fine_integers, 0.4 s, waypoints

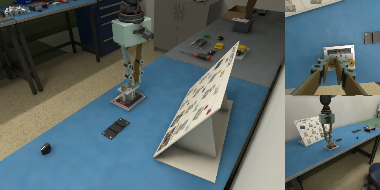R 737 444 101, 1 0 -100, -68 -74 -1, 20. Base. Camera 865 -277 553, -10 80 -59, 99 12 -1
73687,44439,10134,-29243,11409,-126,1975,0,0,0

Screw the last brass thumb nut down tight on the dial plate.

73697,44426,10134,-29235,11413,-98,3472,2,6,1
